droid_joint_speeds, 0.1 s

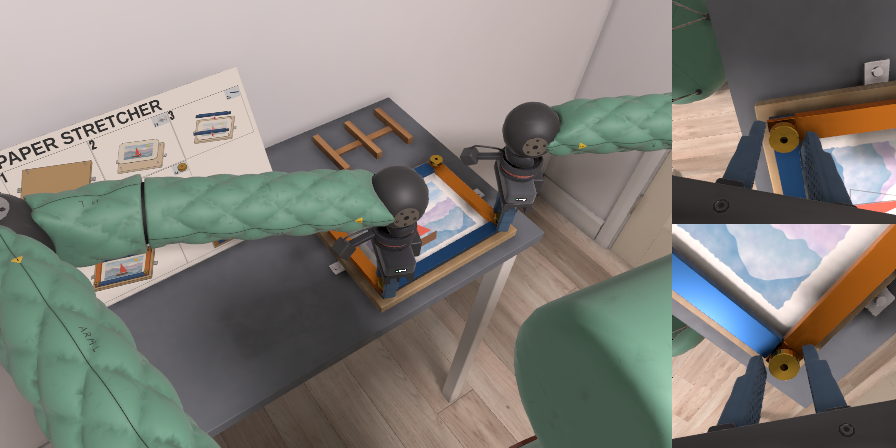R joints 100 74 -109 133 -95 82 -2, 545 -356 847, 0 0 -100, 87 -49 0, 34. L joints 93 21 -99 125 -93 82 -2, 515 -88 849, 0 0 -100, 96 -27 0, 34. Torso joints 570. Base. Camera 69 242 1640, 57 -30 -76, -46 -89 1

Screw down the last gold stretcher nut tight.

[-0.04, -0.02, 0.04, -0.01, -0.01, 0.01, -2.05, 0.69, -0.05, 0.01, 0.04, -0.01, -0.04, 0.03, 1.93, 0.69, -0.001, 0.000, 0.000, 0.00]
